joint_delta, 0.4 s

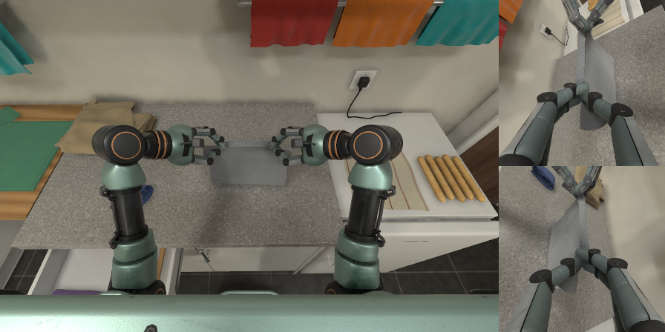R joints 6 -5 130 37 -98 3, 485 -71 381, 46 66 -59, 79 0 62, 0, tips 0 -7 145, 12 -1 145, -12 8 146. L joints 6 -3 130 40 -97 4, 485 77 382, 46 -66 -59, -79 0 -62, 0, tips 0 5 145, 12 2 144, -12 -8 147. Torso joints 840. Base. Head 0 56. Camera 124 0 829, 56 0 -83, 0 -100 0

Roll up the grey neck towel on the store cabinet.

Rt500516491i500493496m500488495 Lt500484491i500506497m500514494 B500500500
